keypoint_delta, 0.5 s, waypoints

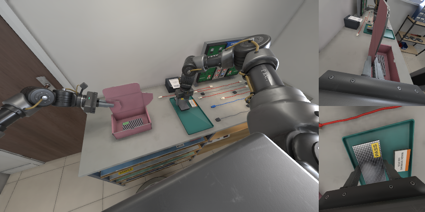R 162 565 520, 0 100 0, 95 0 31, 63. L -268 444 394, 85 47 24, 27 0 -96, 6. Base. Camera 604, 0 76 65, 100 0 0

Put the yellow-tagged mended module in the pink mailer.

R464431469503501526498501475 L500500499498500506501500495 B500500500
